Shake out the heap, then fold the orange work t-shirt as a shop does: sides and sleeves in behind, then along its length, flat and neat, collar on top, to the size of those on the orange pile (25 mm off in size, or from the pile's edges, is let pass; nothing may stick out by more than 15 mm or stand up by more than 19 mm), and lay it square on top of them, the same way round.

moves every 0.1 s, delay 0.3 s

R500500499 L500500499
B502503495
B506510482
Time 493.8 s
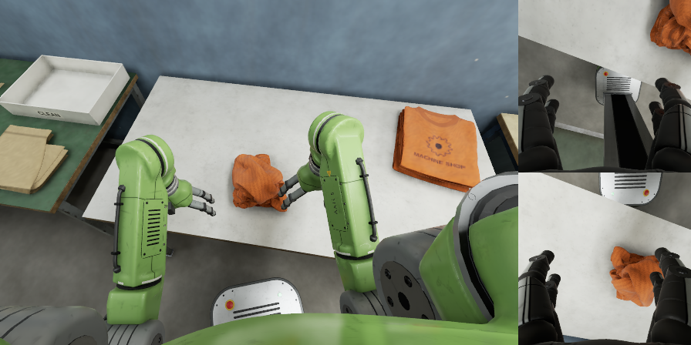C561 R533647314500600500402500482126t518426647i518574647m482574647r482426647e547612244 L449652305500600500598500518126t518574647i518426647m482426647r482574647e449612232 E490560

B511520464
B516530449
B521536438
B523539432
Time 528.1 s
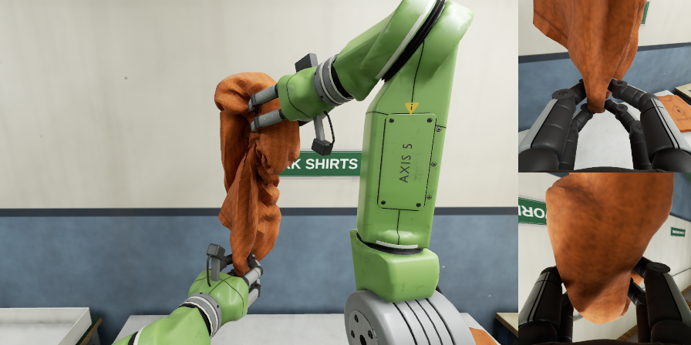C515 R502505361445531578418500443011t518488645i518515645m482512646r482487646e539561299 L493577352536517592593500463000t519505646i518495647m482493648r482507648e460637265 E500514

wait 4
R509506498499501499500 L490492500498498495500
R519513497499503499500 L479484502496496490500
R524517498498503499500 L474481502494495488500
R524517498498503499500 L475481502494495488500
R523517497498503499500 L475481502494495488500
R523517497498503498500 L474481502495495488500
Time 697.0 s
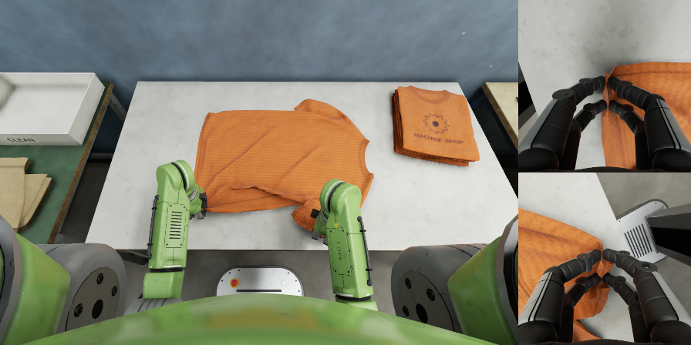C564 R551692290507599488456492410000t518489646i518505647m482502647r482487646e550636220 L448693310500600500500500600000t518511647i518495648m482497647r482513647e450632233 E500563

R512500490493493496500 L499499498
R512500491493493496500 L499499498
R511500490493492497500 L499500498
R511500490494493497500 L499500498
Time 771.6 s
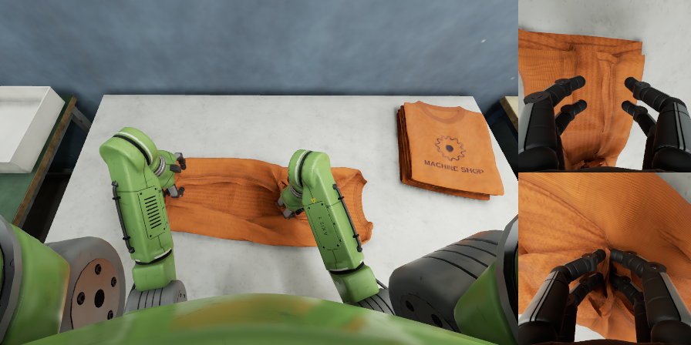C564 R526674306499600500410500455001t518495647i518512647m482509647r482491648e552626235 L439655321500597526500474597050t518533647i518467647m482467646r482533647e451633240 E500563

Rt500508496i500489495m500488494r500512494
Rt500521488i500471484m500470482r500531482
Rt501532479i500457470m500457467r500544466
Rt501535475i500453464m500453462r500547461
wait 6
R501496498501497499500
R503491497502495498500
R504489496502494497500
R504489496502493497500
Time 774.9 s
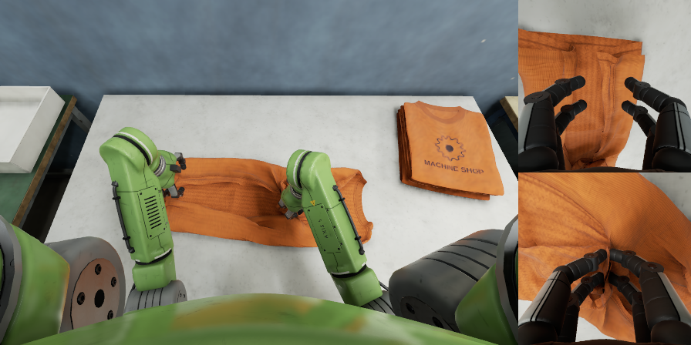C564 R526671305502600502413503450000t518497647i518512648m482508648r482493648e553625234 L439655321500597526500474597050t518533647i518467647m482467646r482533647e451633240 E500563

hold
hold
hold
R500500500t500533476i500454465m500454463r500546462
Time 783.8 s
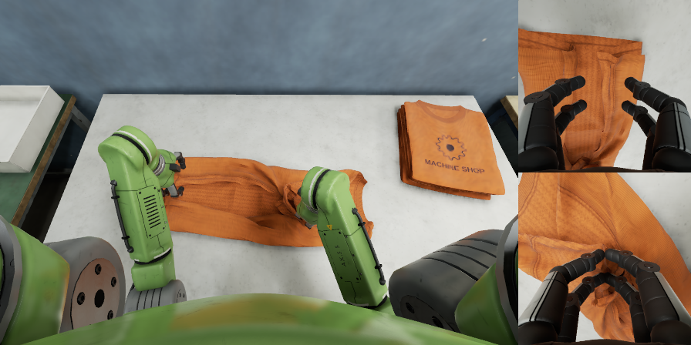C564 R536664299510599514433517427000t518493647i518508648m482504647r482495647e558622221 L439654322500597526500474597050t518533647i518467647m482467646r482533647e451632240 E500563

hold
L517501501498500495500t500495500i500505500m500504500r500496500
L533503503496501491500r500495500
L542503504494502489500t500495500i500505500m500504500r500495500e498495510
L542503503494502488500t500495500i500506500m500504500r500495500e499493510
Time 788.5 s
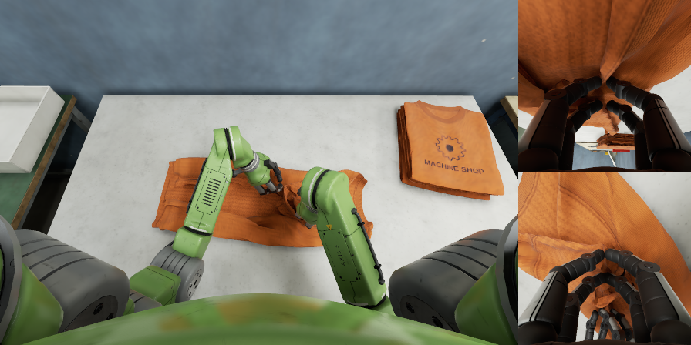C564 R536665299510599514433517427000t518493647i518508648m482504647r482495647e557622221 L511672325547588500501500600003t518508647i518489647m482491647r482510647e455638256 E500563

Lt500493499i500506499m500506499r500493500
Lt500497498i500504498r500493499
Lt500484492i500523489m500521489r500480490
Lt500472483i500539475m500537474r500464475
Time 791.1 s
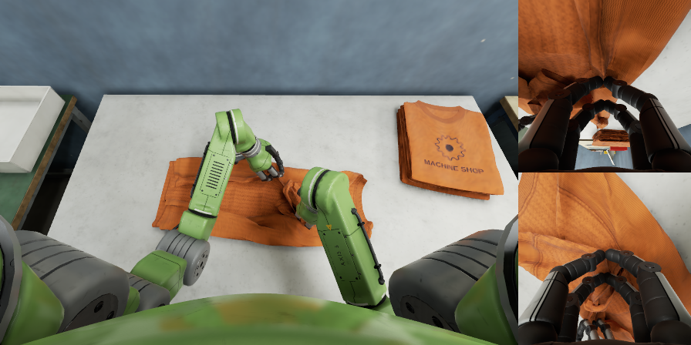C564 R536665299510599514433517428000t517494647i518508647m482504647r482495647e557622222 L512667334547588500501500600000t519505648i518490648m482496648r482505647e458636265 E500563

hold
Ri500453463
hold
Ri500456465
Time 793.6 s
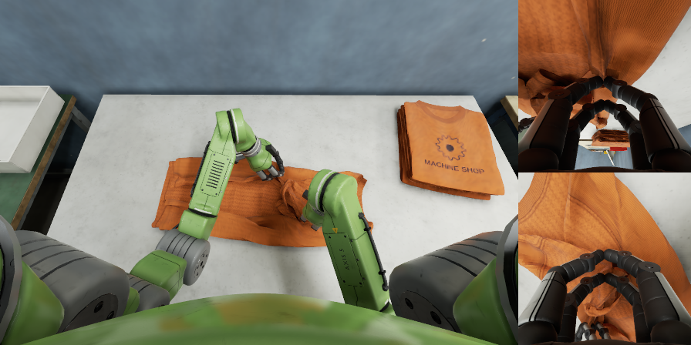C564 R540665298510598514438517424000t518493646i518506646m482506646r482493646e557623218 L512667334547588500501500600000t519505648i518490648m482496648r482505647e458635265 E500563

R509501496500496499500e496503494 Le500499500
R509501496500496499500e496502495 Le500498500
R506500497m500497498
hold
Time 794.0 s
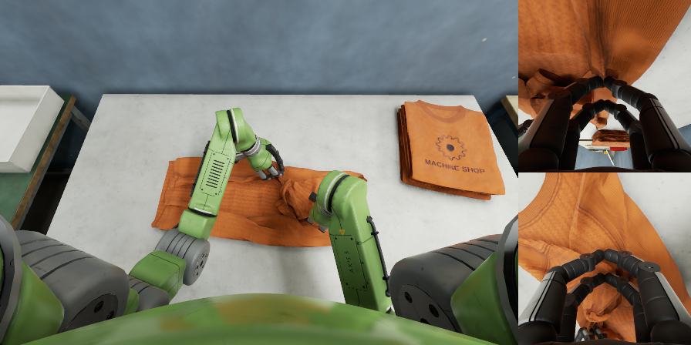C564 R544665297510599514442517420000t518493646i518506646m482506646r482493646e555623216 L512667334547588500501500600000t519505648i518490648m482496648r482505647e458635265 E500563

Rr500503499
Rm500497499
hold
hold
hold
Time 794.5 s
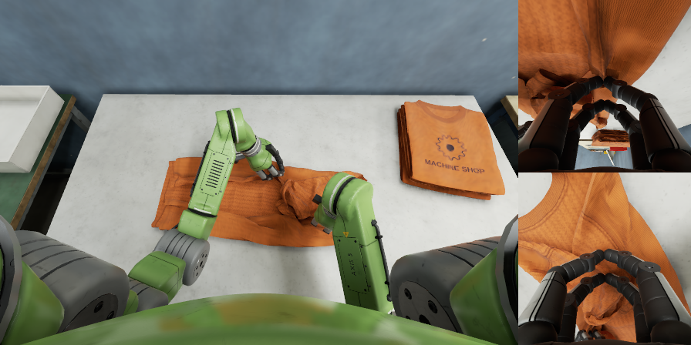C564 R547665296510598514444517419000t518493646i518506646m482507646r482493646e554624214 L512667334547588500501500600000t518505648i518490648m482496648r482505647e458634265 E500563

hold
hold
hold
hold
hold
hold
Rm500496499
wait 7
Ri500496498
hold
hold
hold
hold
Rr500504498
hold
hold
hold
hold
hold
hold
Ri500497499
R497498501500502501500t500499499i500500499m500500499r500500499
R493495504499506504500t500487501i500513501m500513501r500488501
R490492506499510506500t500474501i500527501m500526501r500474501
R489491507499511506500t500473500i500528501m500528501r500472501
R488492507499511506500t500484499m500519500r500481500
R487493507499511506500i500508499m500508499r500492499
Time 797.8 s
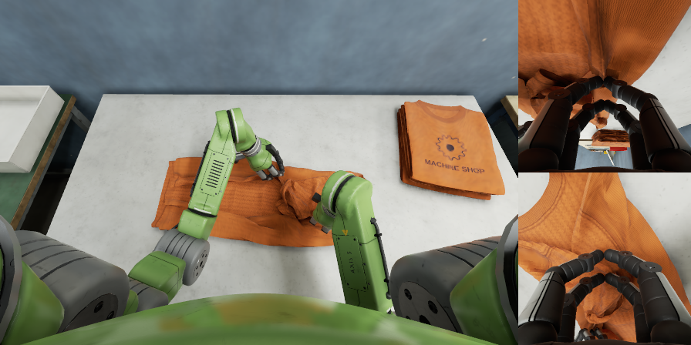C564 R545665297508599513441516421003t518489646i518509646m482509646r482491646e554624216 L512667334547588500501500600000t518505648i518490648m482496648r482505647e458634265 E500563

R487494507499512506500
R486495507499514505500t500501501i500500499
R486496507498516504500i500499500r500501500
R485497507498516504500m500499500
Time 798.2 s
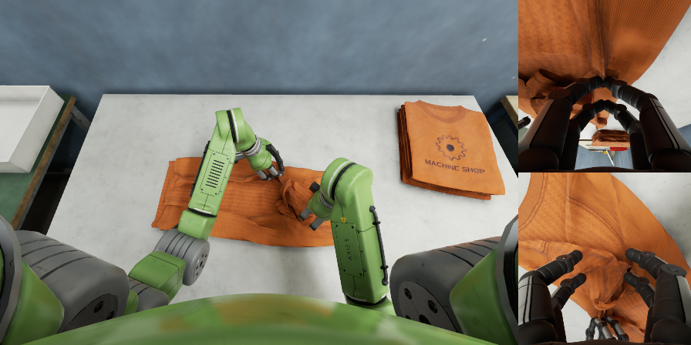C564 R540661300502599511428509432056t518464646i518536647m482535647r482464646e553625222 L512667334547588500501500600000t518505648i518490648m482496648r482505647e458634265 E500563

R485497508499516504500
R484498507499516504500
R484498507499517504500t500501500i500499500m500499500r500501501e498501513
R485499507499517504500e498499511
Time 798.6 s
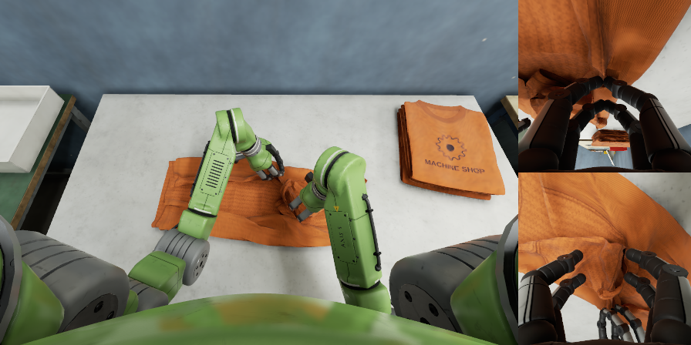C564 R534660304498600509414502449054t518465647i518535647m482535646r482465646e552626228 L512667334547588500501500600000t518505648i518490648m482496648r482505647e458634265 E500563

R486500507499513503500e498498509
R486503506e499500509
R486504506
R486506505
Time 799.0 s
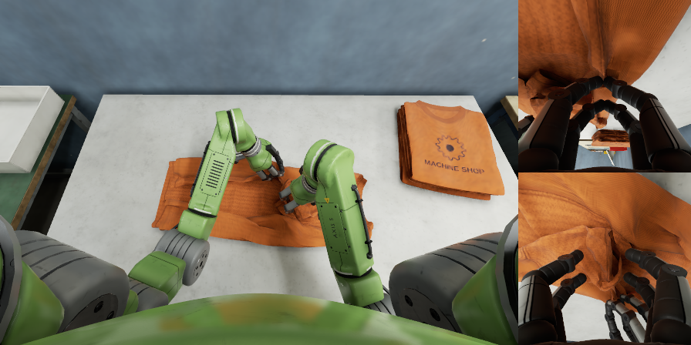C564 R528660307494600508404497471053t518465647i518535647m482534646r482466647e551627234 L512667334547588500501500600000t518505648i518490648m482496648r482505647e458634265 E500563

R489504504
R495502501
hold
hold
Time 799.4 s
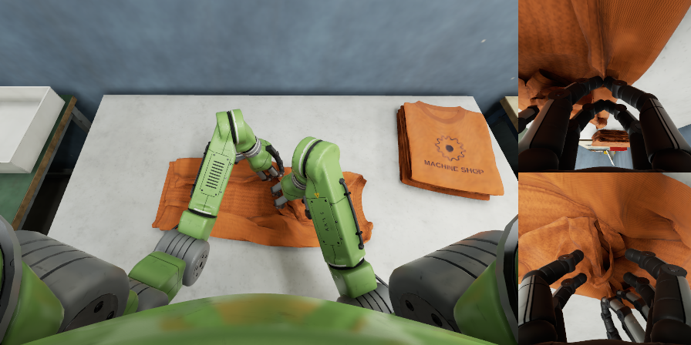C564 R522662310494600508403496476053t518466647i518534647m482534646r482466647e551628238 L512668334547588500501500600000t518505648i518490648m482496648r482505647e458634264 E500563

hold
hold
R499505499
R499511500
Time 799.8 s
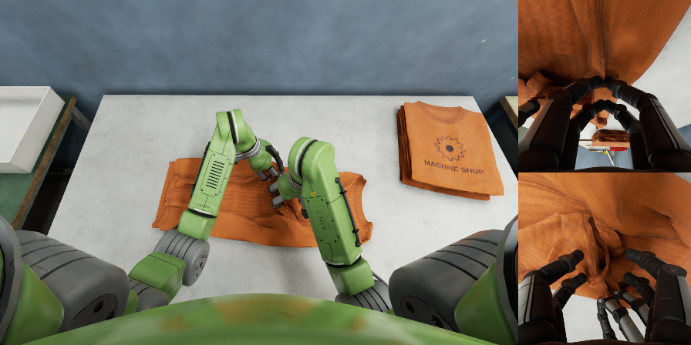C564 R521663310494599508403496476053t518466647i518534647m482534646r482466647e550629239 L512668334547588500501500600000t518505648i518490648m482496648r482505647e457634264 E500563

R500513500
R500513500
R499513499
R499512499
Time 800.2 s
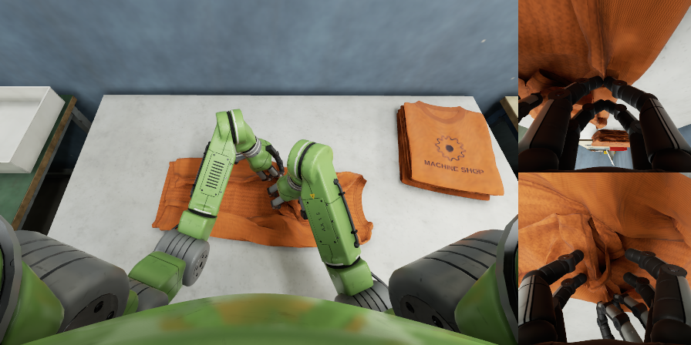C564 R521666310494600507403496476053t518466647i518534647m482534646r482466647e551630238 L512668334547588500501500600000t518505648i518490648m482496648r482505647e458634264 E500563

R500507499
R500502499
hold
hold
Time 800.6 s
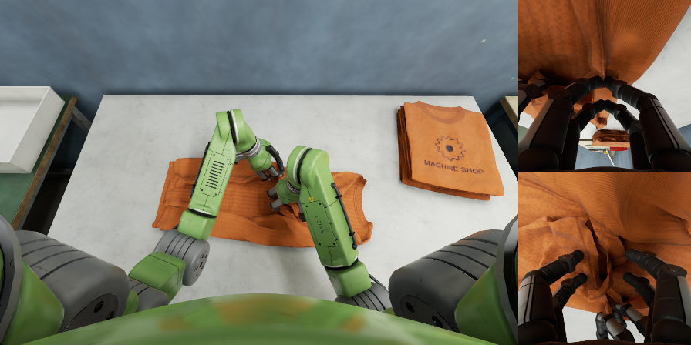C564 R521671310494600507403496476053t518466647i518534647m482534646r482466647e551632237 L512668334547588500501500600000t518505648i518490648m482496648r482505647e458634264 E500563

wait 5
Rt500502500i500498500m500499500r500502500
Rt500506500i500495500m500495500r500506500
Ri500495500
Rt500506500i500495500m500495500r500506500
Rt500506500i500495500m500495500r500506500
Rt500506500i500495500m500495500r500506500
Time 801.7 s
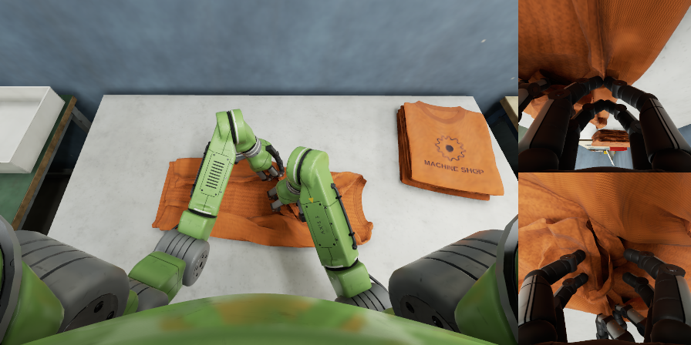C564 R521671310494599508403496476046t518469647i518532647m482532646r482469647e551633237 L512668334547588500501500600000t518505648i518490648m482496648r482505647e458634264 E500563

Rt500506500i500495500m500495500r500506500
Rt500506500i500495500m500495500r500506500
Rt500506500i500495500m500495500r500506500
Rt500506500i500495500m500495500r500506500
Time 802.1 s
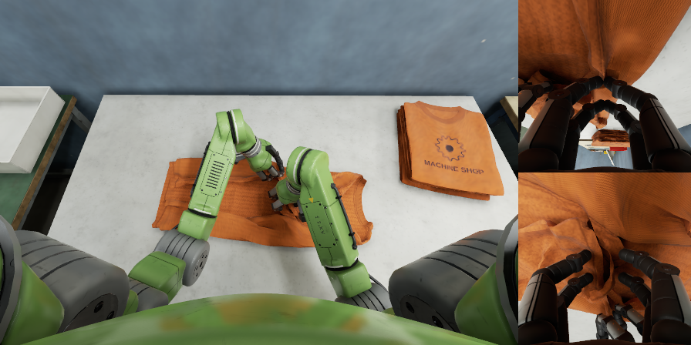C564 R521671310494599508403496476033t518477647i518526647m482526646r482476647e551633237 L512668334547588500501500600000t518505648i518490648m482496648r482505647e458634264 E500563

Rt500506500i500495500m500495500r500506500
Rt500506500i500495500m500495500r500506500
Rt500506500i500495500m500495500r500506500
Rt500506500i500495500m500495500r500506500
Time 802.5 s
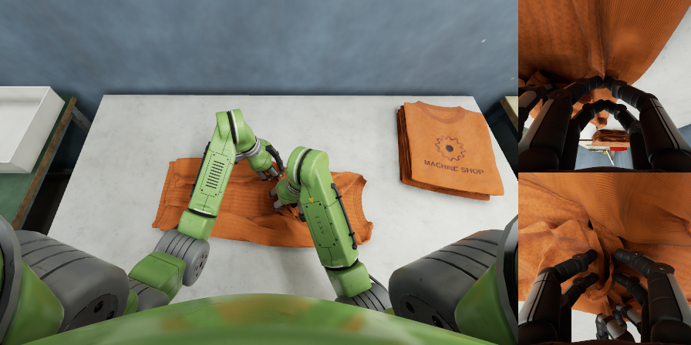C564 R521671310494599508403496476019t518485647i518520647m482520646r482483647e551633237 L512668334547588500501500600000t518505648i518490648m482496648r482505647e458634264 E500563

Rt500506499i500495500m500495500r500506499
Rt500506499i500495500m500495500r500507499
Rt500505500i500495500m500495500r500506500
Rt500504500i500495500m500495500r500505500
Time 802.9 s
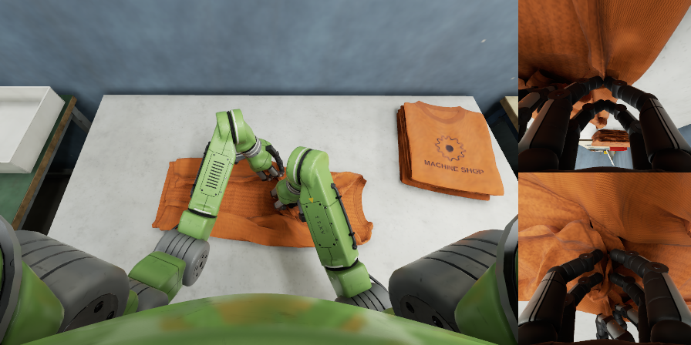C564 R521671310494599508403496476006t518492647i518514647m482514647r482490647e551633237 L512668334547588500501500600000t518505648i518490648m482496648r482505647e458634264 E500563

Rt500504500i500494500m500494500r500506500
Ri500493499m500493499
Ri500492499m500492499
Ri500491498m500495498r500505498
Rt500507497i500490496m500489496r500511495
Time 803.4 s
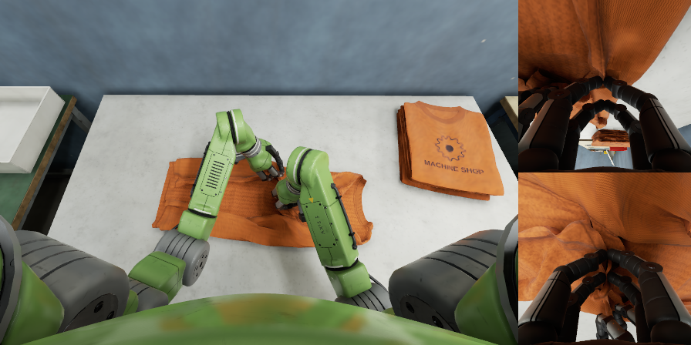C564 R521671310494599508403496476000t518497648i518510648m482511648r482495649e551633237 L512668334547588500501500600000t518505648i518490648m482496648r482505647e458634264 E500563

Rt500519489i500473484m500471484r500529483
Rt501530480i500459470m500457470r500542468
Rt501534475i500454462m500452461r500548459
hold
Rm500452462
Rt500532476r500547460
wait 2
R500498496501495498500
R501495494501490496500
R501494492501488495500
R500494492502488495500
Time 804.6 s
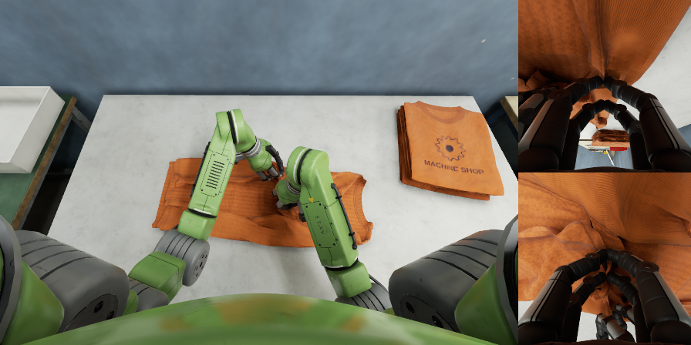C564 R521671310494599508403496476000t518499647i518508648m482510648r482495648e551633237 L512668334547588500501500600000t518505648i518490648m482496648r482505647e458634264 E500563

R500495492502487495500
R501495493501487495500
R501496492502487494500
R502497491503487493500
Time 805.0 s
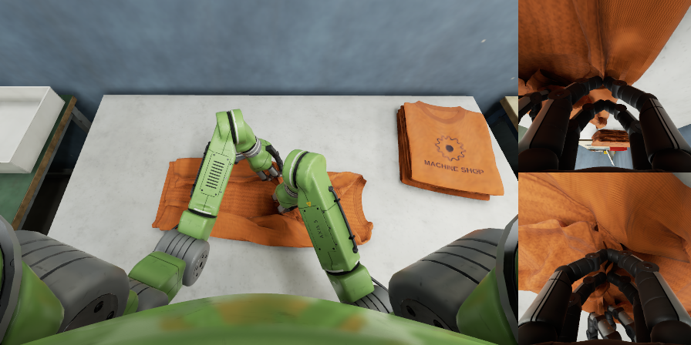C564 R521669308499600509408502461000t518499647i518508648m482510648r482495648e552631235 L512668334547588500501500600000t518505648i518490648m482496648r482505647e458634264 E500563

R502498492504486493500
R502499492504486493500
R503499491504486493500
R503499491504487494500
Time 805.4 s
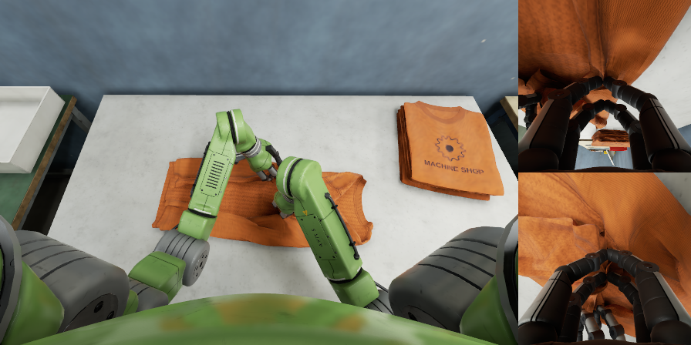C564 R522668305505599513418511445000t518499647i518508648m482510648r482495648e554629233 L512668334547588500501500600000t518505648i518490648m482496648r482505647e458634264 E500563

R501499494502492496500
R500499497m500453463 L499499500i500550461
hold
R500500499500500500500
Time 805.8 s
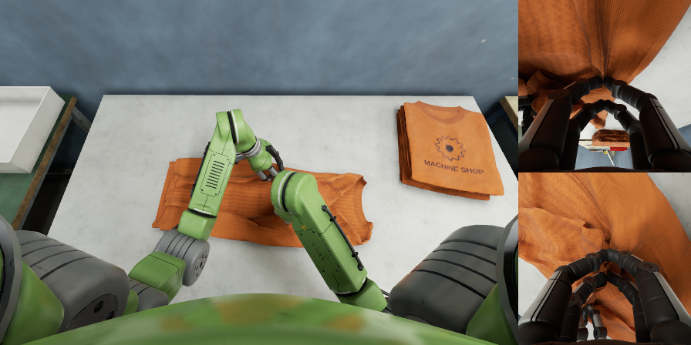C564 R523667302511597520432522430000t518499647i518508648m482509648r482495648e559628229 L512668334547588500501500600000t518505648i518489648m482496648r482505647e458634265 E500563

hold
hold
hold
hold
hold
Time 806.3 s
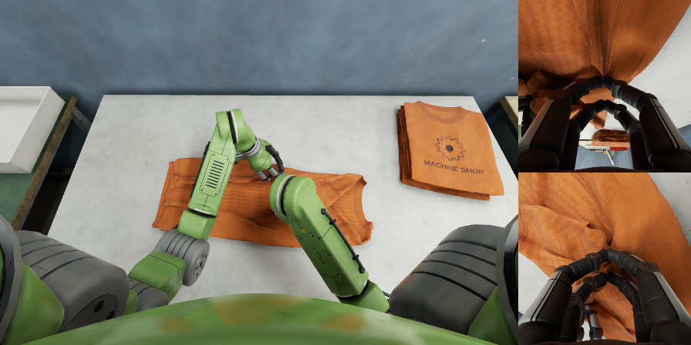C564 R523667302512597521434524429000t518499647i518508648m482509648r482495648e559628229 L512668334547588500501500600000t518505648i518489648m482496648r482505647e457634265 E500563

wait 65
R501493501499498499500
R502487505498495498500
R502483507498494497500
R502483507498494497500
R502483508498494497500
R503484509498494497500
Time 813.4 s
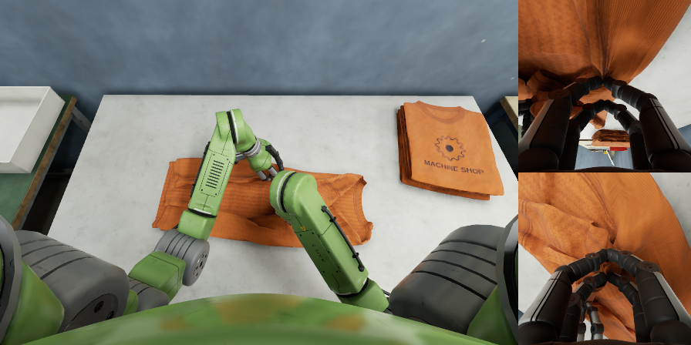C564 R524665303513597520437524426000t518499647i518508648m482509648r482495648e558627230 L512668334547588500501500600000t518505648i518489648m482496648r482505647e457634265 E500563

R503484511497493497500
R503484514495492498500
R502485517495491498500
R502485518495491498500
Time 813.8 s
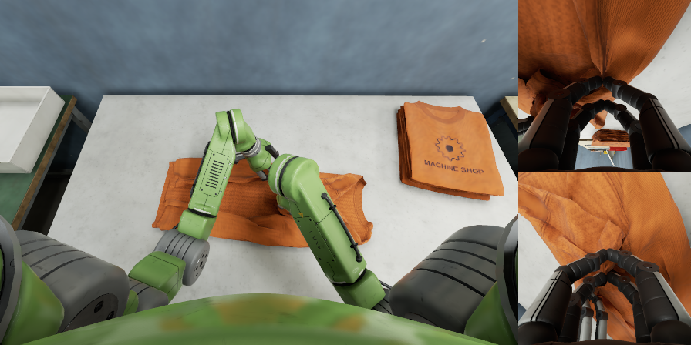C564 R525658307515597519445524420000t518499647i518508648m482509648r482496648e555623234 L512668334547588500501500600000t518505648i518490648m482496648r482505647e458634265 E500563

R502486519495491497500
R502487518495491497500
R503488519496492498500
R503489518496492498500e491492521
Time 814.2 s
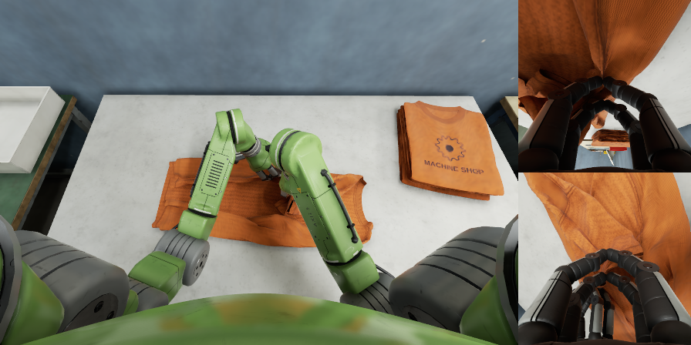C564 R526652314516598513456519412000t518499647i518508648m482509648r482496648e550617241 L512668334547588500500500600000t518505648i518490648m482496648r482505647e458634265 E500563

R502490519496492498500e491494523
R502492519496492498500
R502492519496493499500e492492522
R502493518496493499500
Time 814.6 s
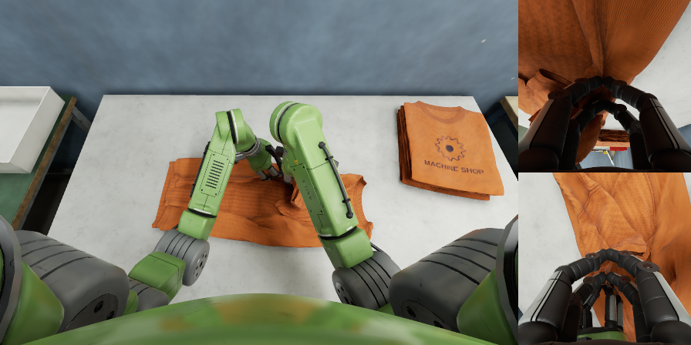C564 R527647322519598508467514407000t518499647i518508648m482509648r482496648e546611250 L512668334547588500500500600000t518505648i518490648m482496648r482505647e458634265 E500563

R502493518497493499500
R501494518498494499500
R501494518498495500500
R501495517498495500500
